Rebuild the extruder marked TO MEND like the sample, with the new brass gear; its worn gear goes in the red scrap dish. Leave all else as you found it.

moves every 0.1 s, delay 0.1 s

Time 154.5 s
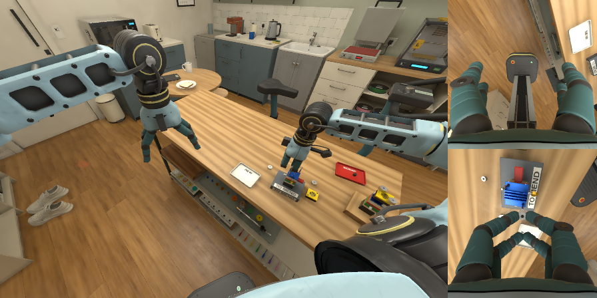C545 R560614340499600507455506411007t519489631i519512631m481508629r481494629e615547284 L463574324500600500593500535112t519566631i519434631m481434631r481566631e411531269

R500506498i500495498m500501500r500499500
R500507498t500502499i500496498m500502500r500498500
R500507498i500497499m500502501r500498501
R499510499498500500500i500496498m500500501r500499500
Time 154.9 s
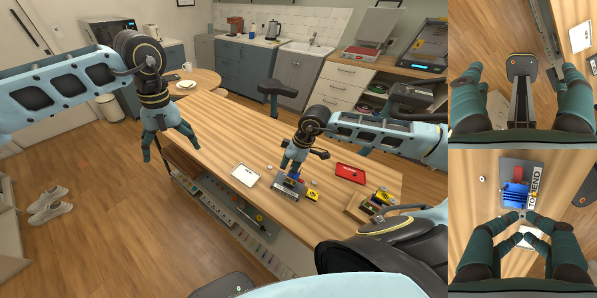C545 R560616340499600507455506411008t519488631i519512631m481510629r481493629e614548284 L463574324500600500593500535112t519566631i519434631m481434631r481566631e411531269

R499512499496501499500t500506498i500492497m500496499r500504499
R499514500495501499500t500507497i500491496m500494498r500505498
R500514500495500499500i500492497
R500513499t500505498i500493497m500498499r500502499
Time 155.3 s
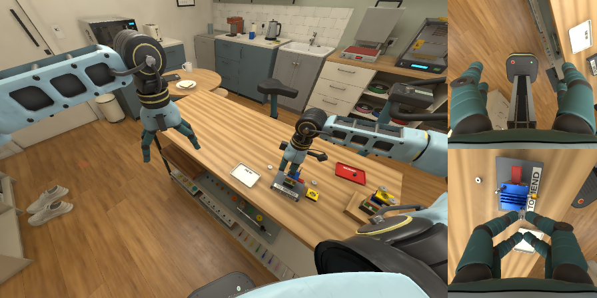C545 R560620340499600503454502411006t519488631i519511631m481508629r481494629e614556285 L463574324500600500593500535112t519566631i519434631m481434631r481566631e411531269

R500509499498500499500m500499499r500501499
R499505498
R499502499
Rt500506498i500491497m500497499r500503499
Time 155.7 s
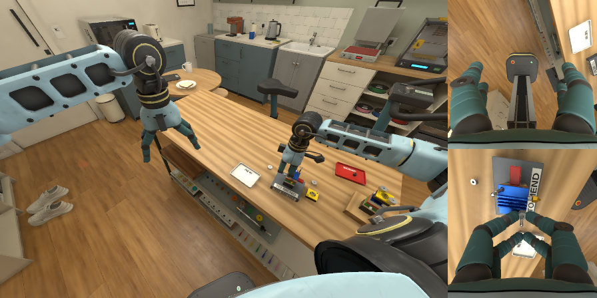C545 R559624340500600500455500411007t519488631i519511631m481508629r481494628e613560286 L463574324500600500593500535112t519566631i519434631m481434631r481566631e411531269

Rt500507497i500489496m500495498r500505498
Rm500494498r500506498
Rm500495498r500505498
Rt500505499i500492497m500497499r500503499
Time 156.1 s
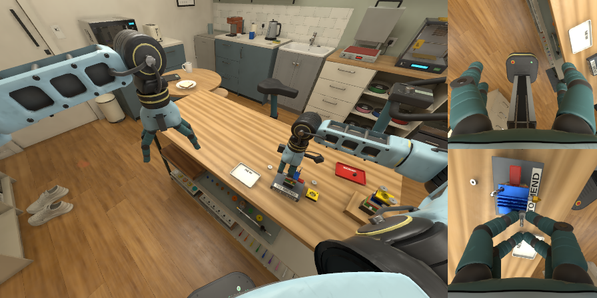C545 R560624340500600500454500411006t519489630i519511631m481507629r481495628e613561286 L463574324500600500593500535112t519566631i519434631m481434631r481566631e411531269

Rt500502500i500497499m500499500r500501500
Rt500499500i500501500m500501500r500499500
Rt500497500i500503500m500503500r500497500
Rt500495500i500505500m500505500r500495500
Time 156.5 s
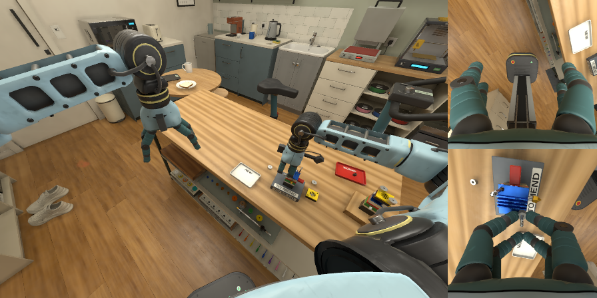C545 R559624340500600500454500411009t519487631i519513631m481509629r481494629e613561286 L463574324500600500593500535112t519566631i519434631m481434631r481566631e411531269

Rt500494500i500506500m500507501r500491501
Rm500507502r500491502
Rm500506502r500492502
Rm500504501
